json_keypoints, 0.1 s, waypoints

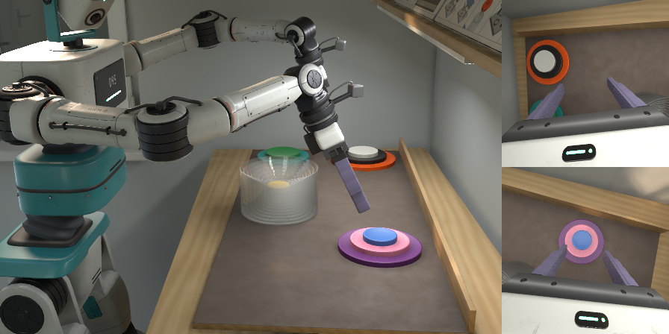R 672 -126 136, 43 5 -90, 12 -99 -1, 90. L 627 309 167, 32 8 -94, 12 -99 -4, 107. Base. Camera 597 -1339 603, -11 94 -32, 99 11 -2
{"right": {"points": [621.4, -132.6, 244.3, 666.0, -71.5, 136.1, 678.8, -180.7, 135.6]}, "left": {"points": [588.3, 299.8, 280.1, 634.4, 246.5, 164.2, 618.9, 372.3, 169.5]}, "base": [0.0, 0.0, 0.000]}

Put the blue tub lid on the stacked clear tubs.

{"right": {"points": [662.8, -115.5, 225.7, 707.1, -55.8, 116.6, 718.4, -165.1, 116.7]}, "left": {"points": [613.3, 345.3, 269.3, 661.5, 292.8, 153.8, 644.7, 418.2, 159.3]}, "base": [0.0, -0.1, 0.000]}
